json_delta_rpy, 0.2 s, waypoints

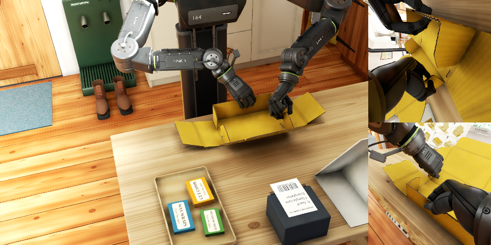R 479 41 53, -16 43 -89, 95 31 -2, 0, tips 13 36 103, 15 47 104, 4 45 104, -10 42 102, -23 44 92. L 597 116 46, 63 16 -76, -12 99 11, 0, tips 14 -32 90, 16 -44 92, 5 -38 52, -9 -35 47, -18 -35 43. Base. Camera 1597 -351 896, -78 11 -62, 19 98 -7

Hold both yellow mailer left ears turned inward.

{"right": {"position": {"x": 0.5, "y": -0.4, "z": -3.5}, "rotation": {"roll": -0.2, "pitch": 0.2, "yaw": -1.1}, "thumb": {"thumb_x": 0.1, "thumb_y": 33.0, "thumb_z": -21.7}, "index": {"index_x": 1.2, "index_y": -17.7, "index_z": -9.0}, "middle": {"middle_x": -0.1, "middle_y": -11.5, "middle_z": -6.4}, "ring": {"ring_x": 0.5, "ring_y": -2.9, "ring_z": -1.7}, "little": {"little_x": 0.1, "little_y": 0.3, "little_z": 0.0}}, "left": {"position": {"x": -25.6, "y": -3.8, "z": -22.0}, "rotation": {"roll": 1.2, "pitch": -9.5, "yaw": -2.1}, "thumb": {"thumb_x": 2.2, "thumb_y": -15.0, "thumb_z": -9.8}, "index": {"index_x": 4.4, "index_y": 17.0, "index_z": -13.6}, "middle": {"middle_x": -0.1, "middle_y": 1.0, "middle_z": 0.8}, "ring": {"ring_x": 0.8, "ring_y": 0.7, "ring_z": 0.6}, "little": {"little_x": 0.6, "little_y": 0.9, "little_z": 0.9}}, "base": {"forward": 0.0, "left": 0.1, "turn_left": 0.0}}
